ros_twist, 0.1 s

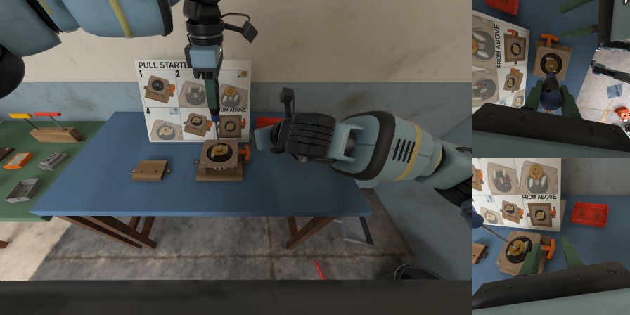R 563 -71 156, 74 28 -62, 35 -94 0, 40. L 574 56 263, 0 0 -100, -100 4 0, 33. Base. Head 0 50. Camera 203 0 472, 64 0 -76, 0 -100 0

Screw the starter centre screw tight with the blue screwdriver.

right_twist: {linear: {x: 0.000, y: 0.000, z: 0.000}, angular: {x: 0.00, y: 0.00, z: 0.00}}
right_gripper: {position: 0.040}
left_twist: {linear: {x: 0.000, y: 0.000, z: 0.000}, angular: {x: 0.00, y: 0.00, z: 0.00}}
left_gripper: {position: 0.024}
cmd_vel: {linear: {x: 0.000, y: 0.000}, angular: {z: 0.00}}
head: {pan: 0.00, tilt: 0.00}
